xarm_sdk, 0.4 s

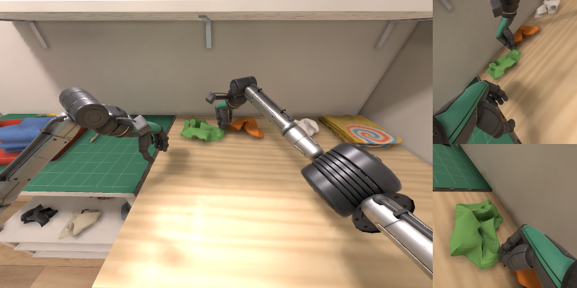R 774 -23 43, 1 0 -100, 91 42 1, 0, tips 15 39 125, 21 51 126, 2 49 126, -13 47 122, -28 49 109. L 570 186 65, 0 -1 -100, -94 35 0, 42, tips 15 -18 124, 21 -75 125, 4 -75 125, -12 -76 121, -28 -78 110. Base. Head 0 20. Camera 233 0 370, 78 0 -62, 0 -100 0
right.set_servo_cartesian([773.9, -23.3, 42.8, 179.4, 0.3, 115.0])
right.set_gripper_position(0)
right.move_thumb(14.6, 38.9, 124.9)
right.move_index(21.4, 50.6, 125.8)
right.move_middle(1.6, 49.3, 126.4)
right.move_ring(-12.6, 46.7, 122.0)
right.move_little(-28.0, 48.7, 108.7)
left.set_servo_cartesian([570.4, 185.7, 65.3, -179.8, -0.4, -110.2])
left.set_gripper_position(372)
left.move_thumb(15.0, -18.2, 124.0)
left.move_index(20.9, -75.3, 125.3)
left.move_middle(4.0, -75.0, 125.4)
left.move_ring(-12.3, -76.0, 121.5)
left.move_little(-27.7, -77.9, 109.6)
base.move(0.0, 0.0, 0.0)
head.move(0.1, 20.0)

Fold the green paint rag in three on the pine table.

right.set_servo_cartesian([769.6, -23.0, 56.2, 179.4, 0.2, 115.0])
right.move_thumb(18.9, 72.2, 108.4)
right.move_index(18.5, 31.3, 117.3)
right.move_middle(4.7, 38.0, 120.3)
right.move_little(-27.7, 49.6, 108.7)
left.set_servo_cartesian([570.6, 185.7, 64.8, -179.8, -0.4, -110.2])
left.set_gripper_position(370)
left.move_thumb(15.1, -18.1, 124.0)
left.move_index(20.9, -75.4, 125.3)
left.move_middle(3.9, -74.4, 125.5)
left.move_ring(-12.3, -75.9, 121.5)
left.move_little(-27.7, -77.8, 109.6)
base.move(0.0, 0.1, 0.0)
head.move(0.1, 20.2)
